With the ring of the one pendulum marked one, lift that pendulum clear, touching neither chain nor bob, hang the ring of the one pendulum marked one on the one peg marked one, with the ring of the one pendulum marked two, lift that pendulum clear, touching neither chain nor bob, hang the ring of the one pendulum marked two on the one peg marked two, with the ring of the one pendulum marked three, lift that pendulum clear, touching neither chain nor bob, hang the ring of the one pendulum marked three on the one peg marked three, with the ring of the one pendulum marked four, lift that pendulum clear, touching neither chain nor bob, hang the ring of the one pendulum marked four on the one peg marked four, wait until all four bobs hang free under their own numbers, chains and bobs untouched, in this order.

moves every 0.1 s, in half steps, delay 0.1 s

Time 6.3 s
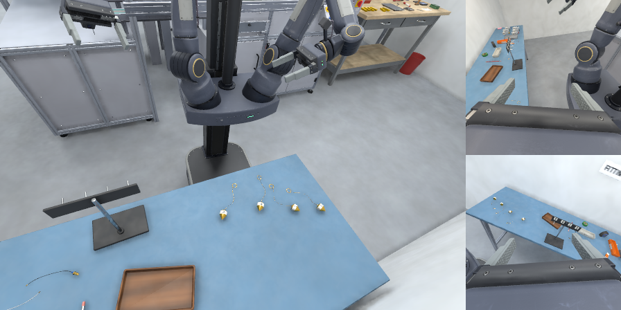C551 R418575397548549427432468434110e458533475 L544588410412542478483514598110e586534494

hold
L503500500
R503498497500498500500 L506502501
R512498493499494498500 L517510499503496497500
R521498485499488498500 L532520498506490495500
R534498475497482500500 L553532499508486491500
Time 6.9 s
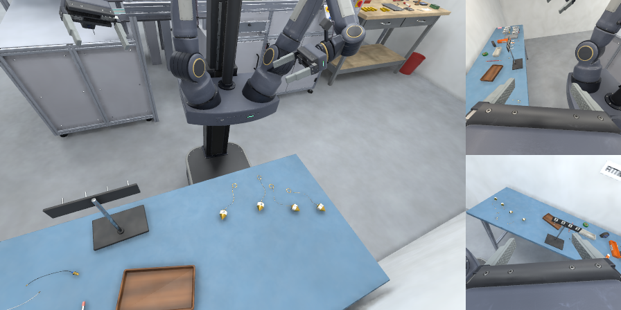C551 R419575396550548428434468432110e457533474 L546590410413543477481513597110e586534494

R549496468496474498500 L574546502511482488500
R560494467496470498500 L586552508513480487500
R566492467496468498500 L591556514516478487500
R570490469495466497500 L594560524517476486500
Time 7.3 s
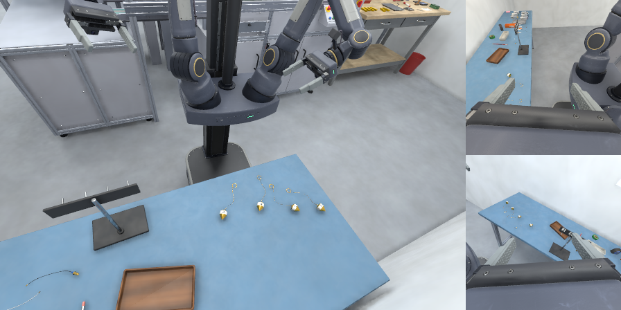C551 R430574389563546438448467422110e453533473 L562599411420552470469506595110e586534494

R571490473495466497500 L590558532520478486500
R573488479494466499500 L587556541520478486500
R576488485494466499500 L585554547521478488500
R575486491493466498500 L581552556520480489500
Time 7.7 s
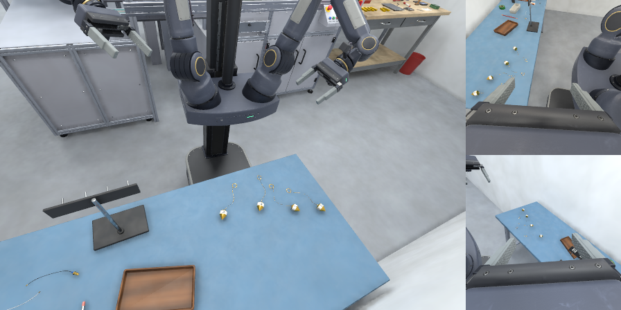C551 R446572384578544455469464412110e448533470 L581612418431563465453497588110e585534494

R570488495493470498500 L571546556521482491500
R561490499496474498500 L557540552519484492500
R547492501497480500500 L541528541513488494500
R530492502497486500500 L525518531509492495500
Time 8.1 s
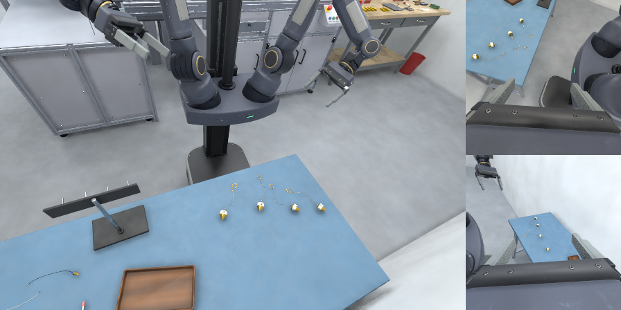C551 R459570383586541469485462409110e445533469 L593620428438570466443489581110e585534493

R514496501 L514510517506496498500
R506498501500498500500
L501500502
hold
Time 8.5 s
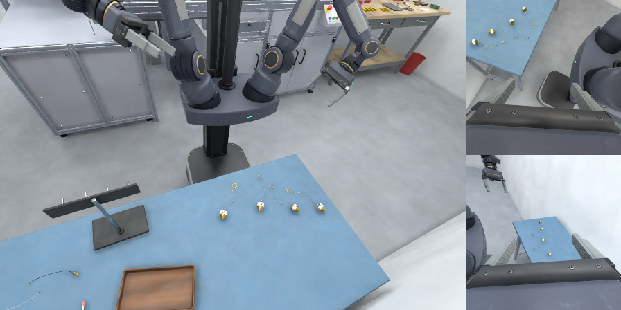C551 R463569383587541474492461408110e444533468 L597623432440573467440486578110e585534493

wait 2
R500500503
R500500500
R503502495497498500500
R509506485496498501500
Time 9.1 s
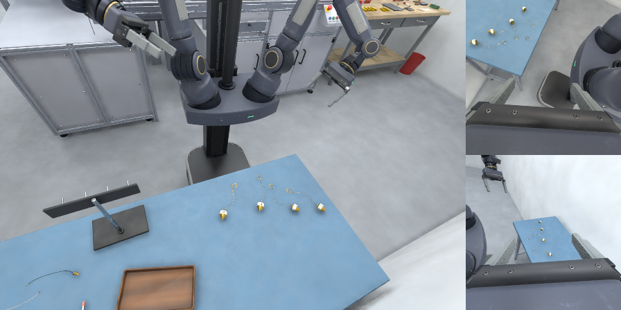C551 R463569383588541474492460409110e444533468 L597623432440573467440486579110e585534493

R517510473493496503500
R525512461488496504500
R532516451487494506500
R542522443484494505500
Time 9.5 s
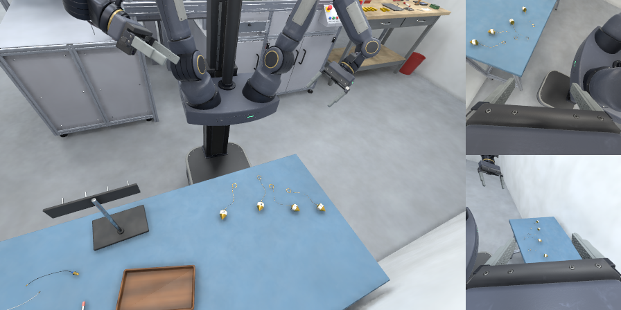C551 R468572376587541474495454411110e442533465 L597623432440573467440486579110e585534493

R551526439481492508500
R564530433478492508500
R575532427473490509500
R586534428472490507500
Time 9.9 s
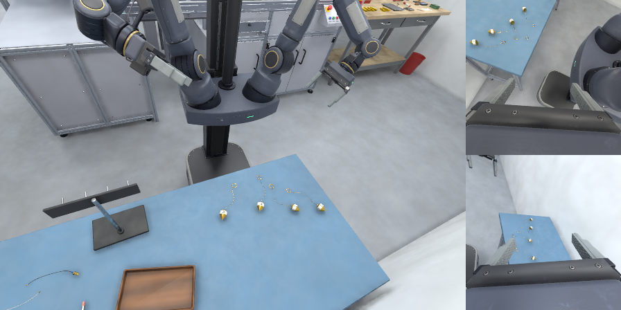C551 R482578361587542474505440420110e438533451 L597623432440573467440486578110e585534493

R598536431471490508500
R611538436469490507500 L500500503
R620536444467490506500e491516419
R629536453465490505500e491522415
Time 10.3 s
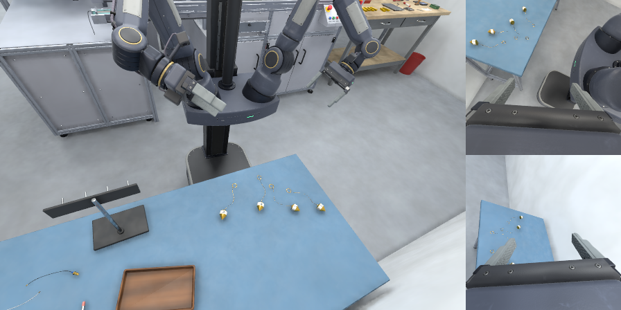C551 R505586347587541472515425436110e436535435 L597623432440573467440486578110e585534493

R635536463467490504500e494526410
R640532479467490504500e504530409
R645530491467492504500e509536406
R642526507468494505500e514542406
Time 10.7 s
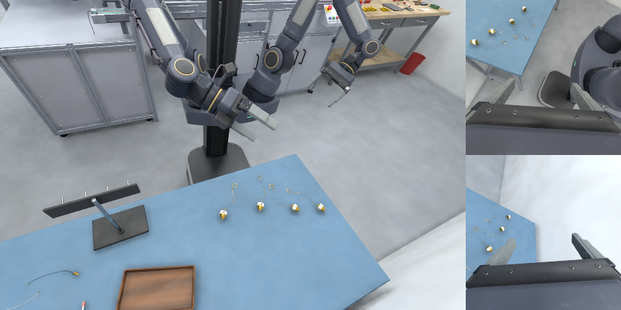C551 R531593341588536470520413454110e436540420 L597623432440573467440486578110e585534493

R637522520471496505500e520546410
R632518532474496506500
R616514542477496506500
R608512551478496508500e535564416
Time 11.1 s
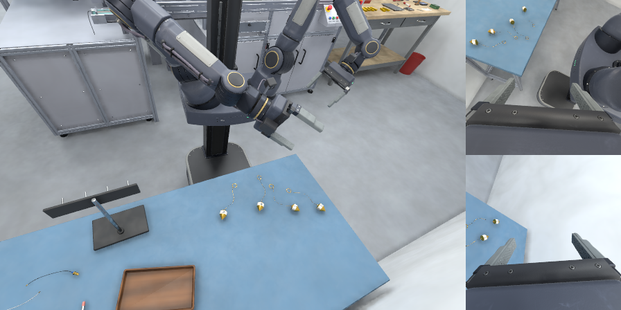C551 R562598347588533466526407475110e443552397 L597623432440573467440486578110e585534493

R592510557482498509500e538570420
R576510559484498513500e543570429
R556518550485500520500e549564440
R533536525482504532500e552552453
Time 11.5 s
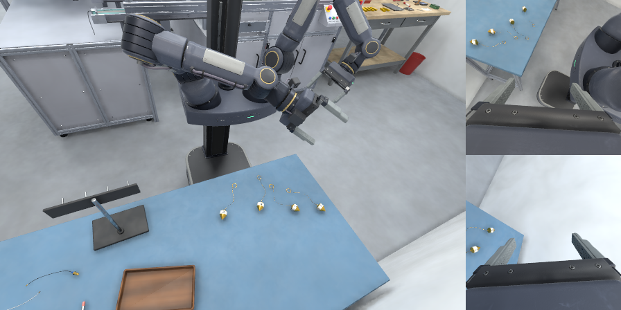C551 R578601358586536464533407486110e449563385 L597623432440573467440486578110e585534493

R507560499481506546500e552538469
R487574490481502556500e549524481
R477578493483498562500e548518487
R471574503488492561500e546516491
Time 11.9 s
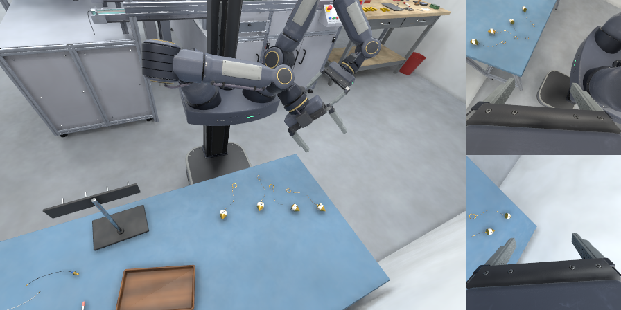C551 R578616358565561455568427498110e463572377 L597623432440573467440486578110e585533493

R469570515492488560500e543514493
R466560522495484558500e542512494
R466554528498480555500e540512496
R464548529502480550500e536512497
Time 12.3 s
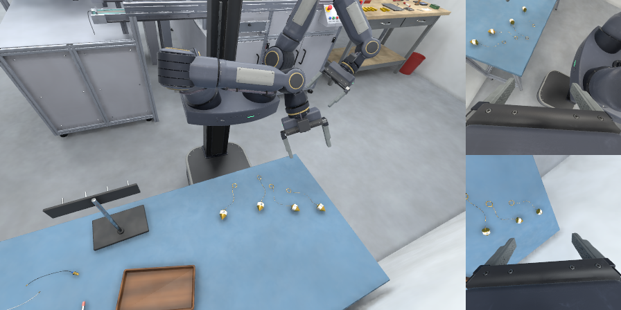C551 R572630362539582458592461511110e471575376 L597623432440573467440486579110e585534493

R467538529502480544500e532512498
R470530530504480540500e530510499
R473524527506482533500e526508500
R476518522504486527500e521506501
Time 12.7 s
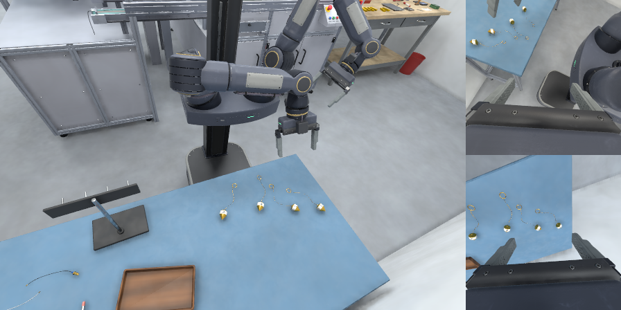C551 R566637367519591464596489524110e477577376 L598623432440573467440486578110e585534493

R482512519504488520500e516506500
R487508516504490515500
R492504509502494509500
hold
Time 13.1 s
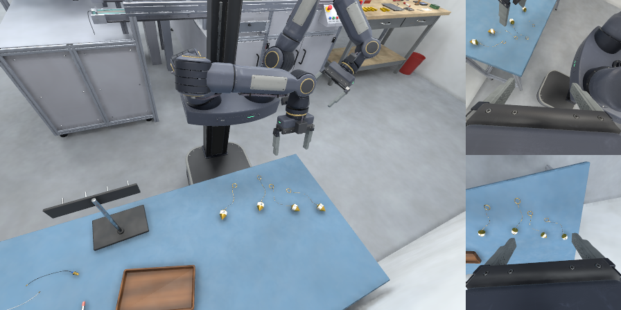C551 R563639370511594467595500531110e480578376 L598623432440573467440486578110e585534493

hold
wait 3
R496496501
hold
hold
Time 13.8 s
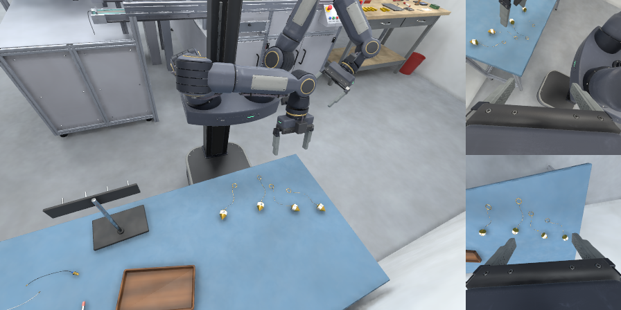C551 R563639370510594467595500531110e480578376 L598623432440573467440486579110e585534493

hold
R496504501503502500460
R496510498503502500460
R491528492507504502460
R487546484511506504500
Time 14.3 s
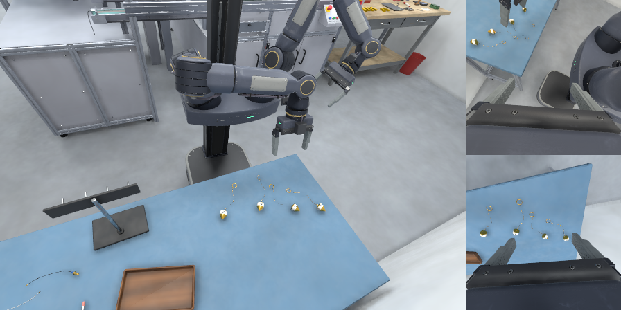C551 R562640370510594468595500530110e480578375 L598623432440573467440486579110e585534493

R485562479515506503460
R483572475518508503460
R481576477519508505460
R481578474519510505460e498560481
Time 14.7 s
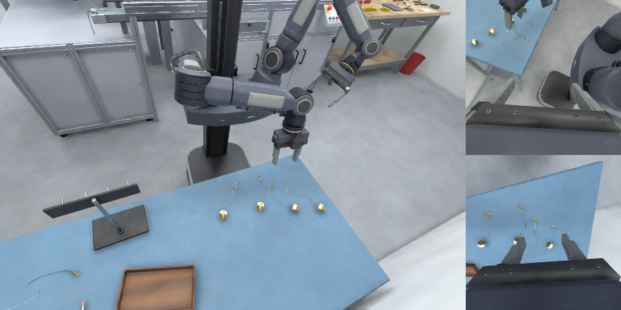C551 R560655365505598480597500525065e479588371 L597623432440573467440486578110e585534493

R483576475521510504468e496562483
R481574477518508503500e497556487
R484566480515508503500e498550491
R485556481514508501500
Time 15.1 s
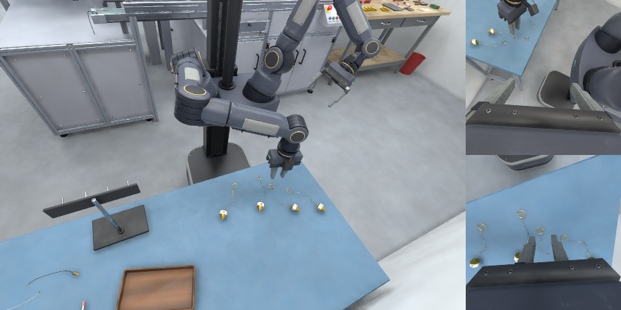C551 R557669360501600492598500519030e479598369 L597623432440573467440486579110e585533493

R490534488510504500500
R495516494
R499506498500500500500
hold
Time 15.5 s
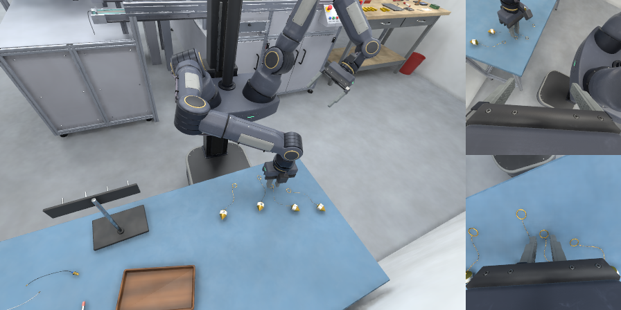C551 R555678357500600500599500516025e478605368 L597623432440573467440486579110e585534494

hold
hold
R498500501
R500504503500496500500
R500508503500494500500
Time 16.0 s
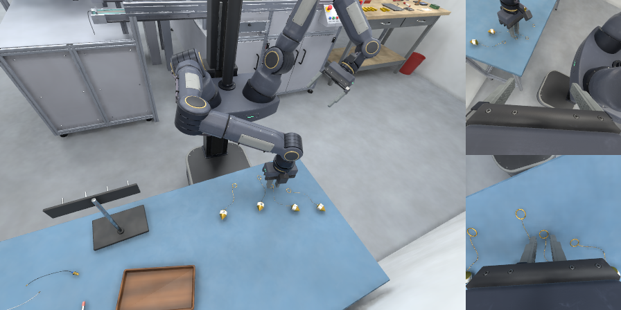C551 R555678357500600500599500516025e479605368 L597623432440573467440486579110e585534494

R500510503500494500500
R498512501
R498510501
R498510501
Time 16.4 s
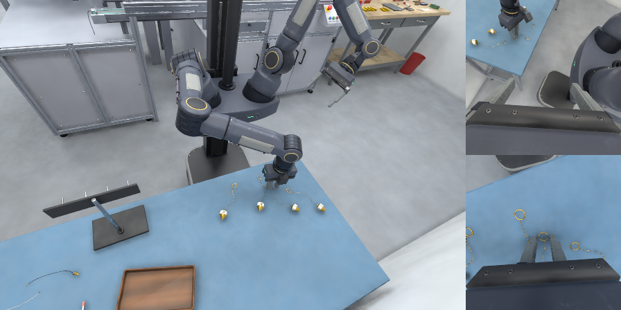C551 R555681357500600500598500519025e479606368 L597623432440573467440486578110e585534494

R498510501
R498498501
hold
hold
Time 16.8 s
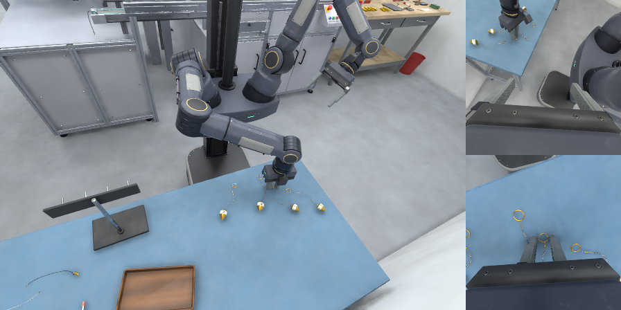C551 R555682357500600500598500519025e479607368 L597623432440573467440486578110e585534493

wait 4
R497500500
R497502500
hold
hold
hold
R498500501499500498485
hold
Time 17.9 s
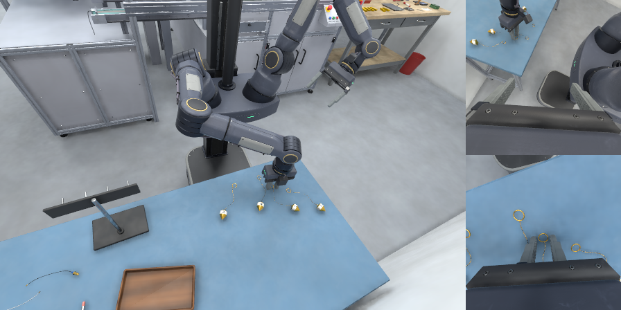C551 R555682357500600500598500519025e479607368 L598623432440573467440486578110e585534493

hold
hold
hold
R498500501500500500500
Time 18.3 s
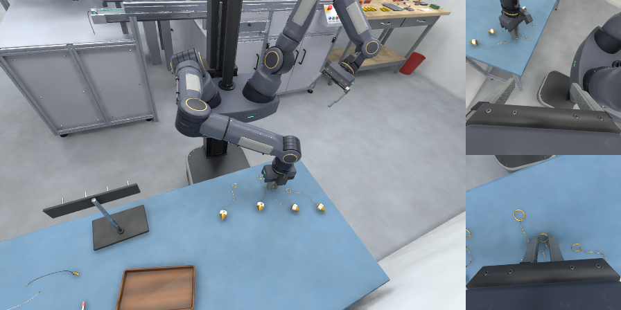C551 R555682357500600500598500519019e479606368 L597623432440573467440486579110e585534493

hold
hold
R500500503487500497500
R500500503472500494500
R497500503444500491500
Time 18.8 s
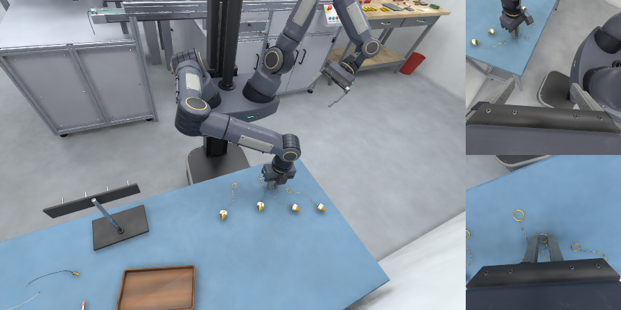C551 R555681357502599490598500519019e478604368 L597623432440573467440486579110e585534493

R496498501420500487500e513450510
R497498505416500485500
R498500507430498487500e544494510
R498498507460500491500
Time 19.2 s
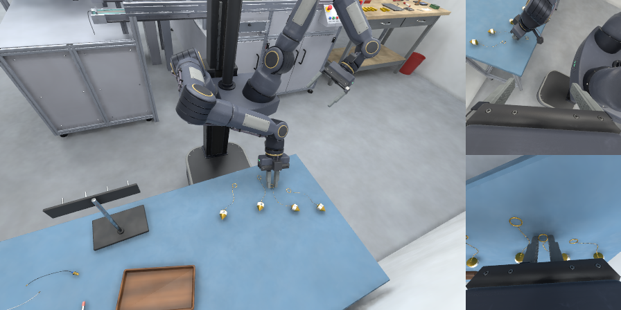C551 R555680357512578439598500519019e484596370 L598623432440573467440486578110e585534493

R498496504488502494500
R499488498504510489500
R499478496511520478500
R501472494521536465500
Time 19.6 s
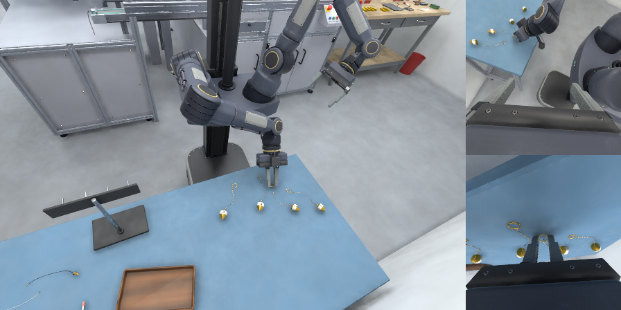C551 R555678357514576437599491511019e482596370 L598623432440573467440486579110e585534494

R504472489529546456500
R509472482534556452500e456520490
R512472477534562452500e464528490
R515472475532566454500e475532492
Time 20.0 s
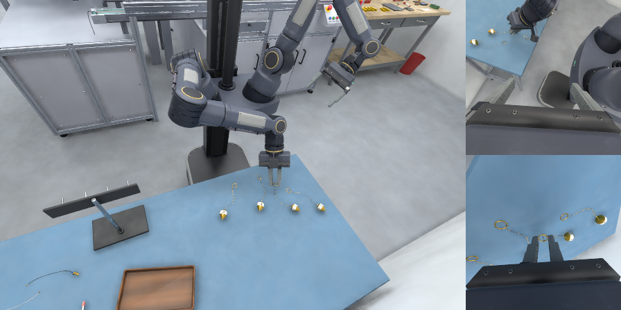C551 R557672354518584449587462468019e474600368 L597623432440573467440486578110e585534494

R519470472526568456500e485528494
R520470471523570456500
R523472471519572456500
R523470471519578456500
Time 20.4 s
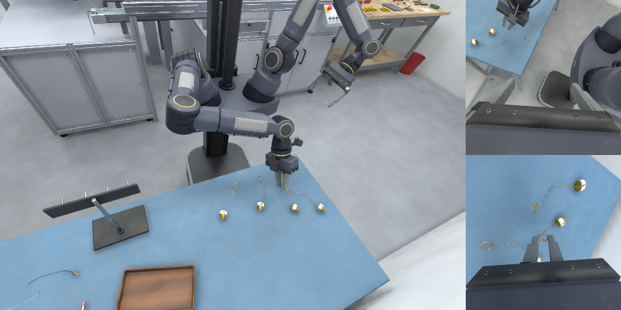C551 R562666347521587455544451425019e472605367 L597623432440573467440486578110e585534493

R524472473519578456500e513520500
R524472473518580455500e513524500
R525470470519584454500e521520501
R524470473515584452500e524518501
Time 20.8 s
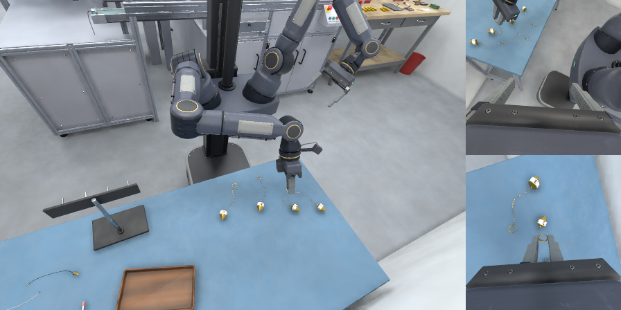C551 R567661342522587455486457411019e475608367 L597623432440573467440486578110e585534494

R522472477508584447500e518522501
R521472481499582442500 Le500502500
R517470483493576437500
R514470489485558443500
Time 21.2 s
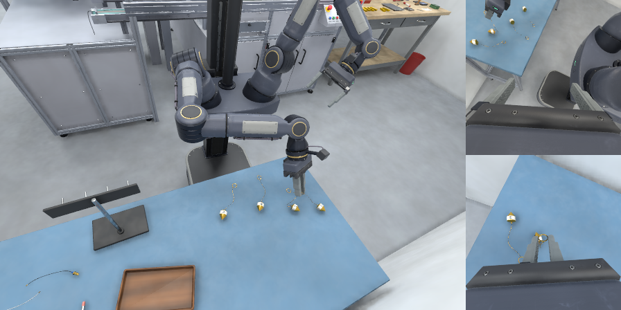C551 R572655337527577443420485442019e478614367 L598623432440573467440486578110e585534493

R508468491478540451500
R503470495476520468500
R500470497479508481500
R500468500487502493500
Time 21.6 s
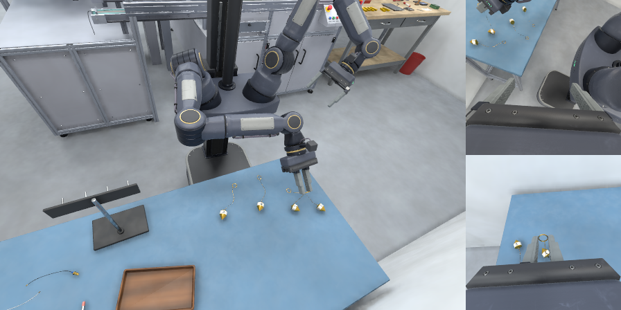C551 R574649335533561428409500459019e477616367 L597623432440573467440486579110e585534494

R498468501
R498466501
R496466501
R494462502
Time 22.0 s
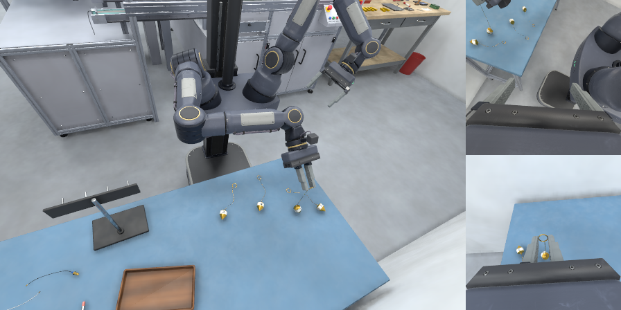C551 R574642335533558425409500459019e477612367 L598623432440573467440486579110e585534493

R490460503
R475460504
R461460506
R442464508
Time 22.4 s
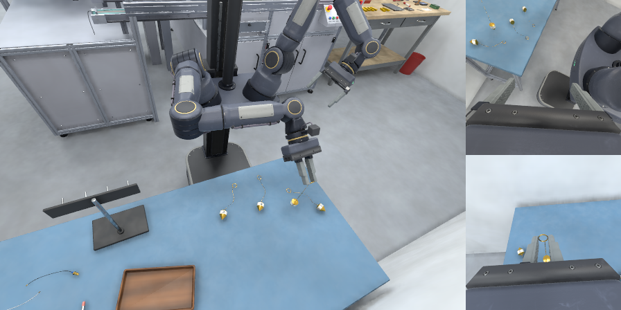C551 R569634336533558425409500459019e473608367 L598623432440573467440486579110e585534493

R428466509e435488499
R409474512e416494501
R398482513e403494507
R385486513e390498514
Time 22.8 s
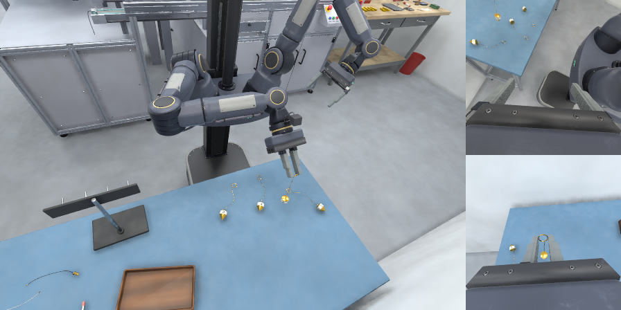C551 R555629337534557425409500459019e462606367 L597623432440573467440486579110e585534494

R379494516500502500500
R375496517
R377500517
R375500517e371508560
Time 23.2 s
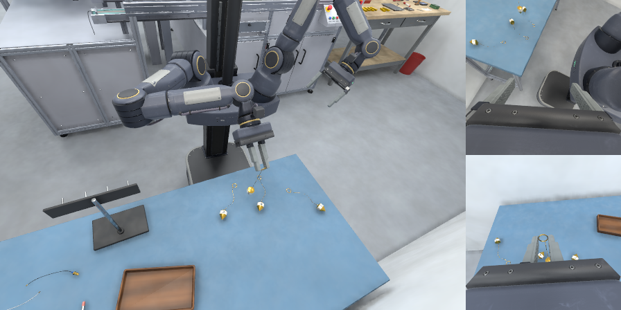C551 R530628340533557425409500460019e437605371 L597623432440573467440486579110e585534493

R376500515e376518572
R378500514e381520586
R380502514e383520600
R379504516e388524616
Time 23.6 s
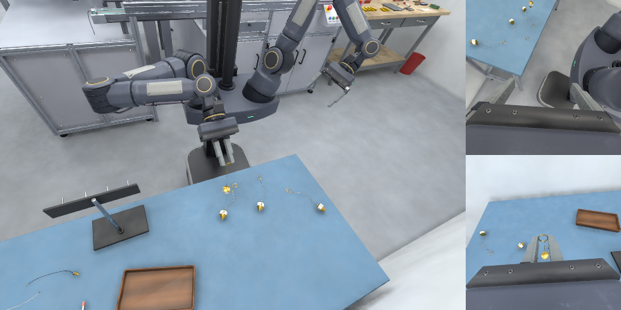C551 R500628343533557425409500460019e404609392 L597623432440573467440486579110e585534493

R377508517e399532630
R380508517e416532638
R380508514e432532642 Le500502500
R379508510e449532641
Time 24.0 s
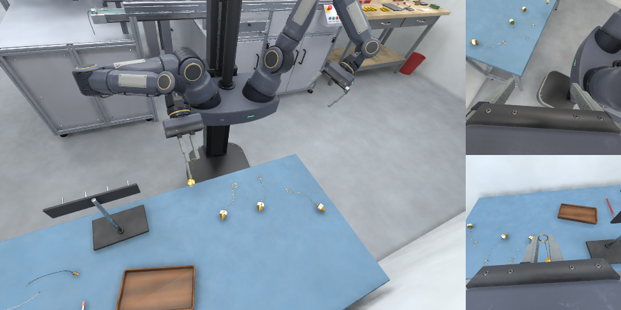C551 R474630346533557425409500459019e386615420 L597623432440573467440486579110e585533493

R381508506e466530633
R381506499e480526619
R380506489e491530594
R386502476e497522564
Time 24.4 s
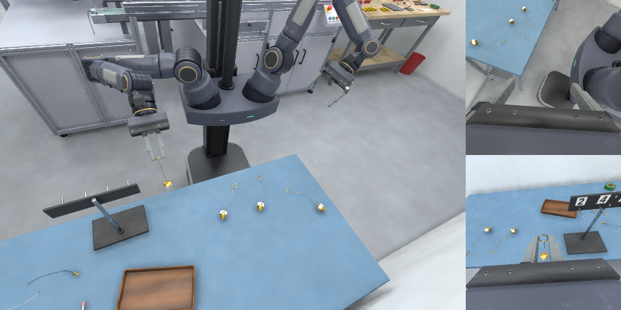C551 R449632345533557425409500460019e380621445 L597623432440573467440486579110e585534493

R387500465e500520536
R395498456e502518509
R403498450e503516485
R419498450
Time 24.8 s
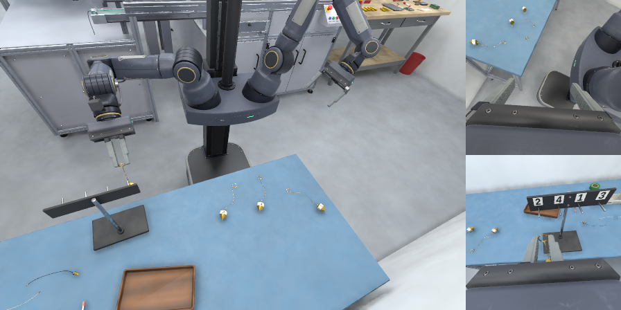C551 R427632336533557425409500459019e381625448 L597623432440573467440486579110e585534493

R432500454
R447498460
R461498467
R475498479
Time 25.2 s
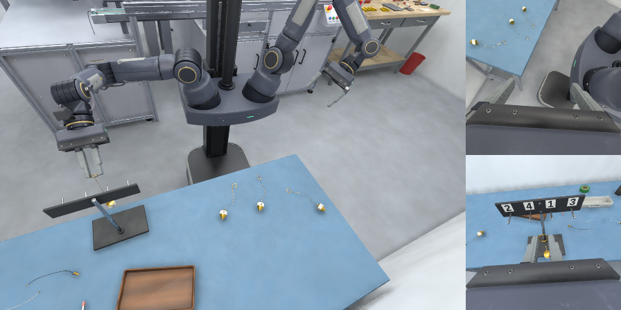C551 R415632327533557425409500459019e381626442 L597623432440573467440486579110e585534493

R486498489
hold
R500498500
hold
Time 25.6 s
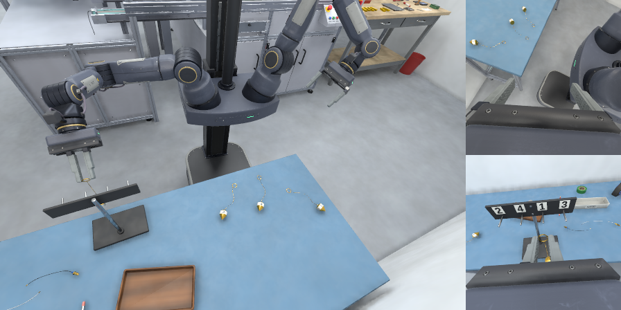C551 R413632325533557425408500460019e381626441 L597623432440573467440486578110e585534493

hold
hold
hold
R504496502
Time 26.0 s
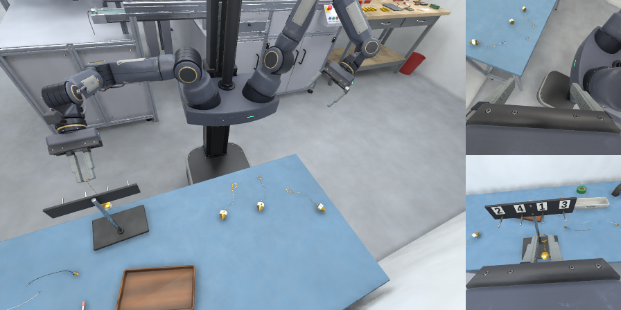C551 R413632325533557425408500460019e381626441 L597623432440573467440486578110e585534493

hold
hold
R503498503
hold
